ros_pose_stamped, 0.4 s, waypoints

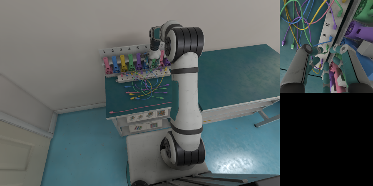R 687 -44 121, 0 0 -100, 82 -57 0, 40, tips 0 -28 147, 27 -9 147, 16 23 147, -16 23 147, -27 -8 147. Base. Head -10 56. Camera 13 174 756, 55 -10 -83, -17 -99 0
pose: {position: {x: 0.6868, y: -0.0439, z: 0.1207}, orientation: {x: -0.887, y: -0.462, z: 0.000, w: 0.001}}
gripper: {position: 0.0399}
thumb: {thumb_x: 0.0000, thumb_y: -0.0281, thumb_z: 0.1466}
index: {index_x: 0.0271, index_y: -0.0087, index_z: 0.1466}
middle: {middle_x: 0.0163, middle_y: 0.0225, middle_z: 0.1466}
ring: {ring_x: -0.0164, ring_y: 0.0228, ring_z: 0.1467}
little: {little_x: -0.0269, little_y: -0.0084, little_z: 0.1467}
base: {forward: 0.0000, left: 0.0000, turn_left: 0.000}
head: {pan: -0.172, tilt: 0.973}

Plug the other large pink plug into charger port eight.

pose: {position: {x: 0.6760, y: -0.0446, z: 0.1847}, orientation: {x: -0.885, y: -0.465, z: 0.000, w: -0.002}}
gripper: {position: 0.0407}
thumb: {thumb_x: 0.0000, thumb_y: -0.0282, thumb_z: 0.1466}
index: {index_x: 0.0275, index_y: -0.0088, index_z: 0.1465}
middle: {middle_x: 0.0170, middle_y: 0.0237, middle_z: 0.1467}
ring: {ring_x: -0.0166, ring_y: 0.0232, ring_z: 0.1467}
little: {little_x: -0.0276, little_y: -0.0084, little_z: 0.1469}
base: {forward: 0.0002, left: -0.0006, turn_left: 0.000}
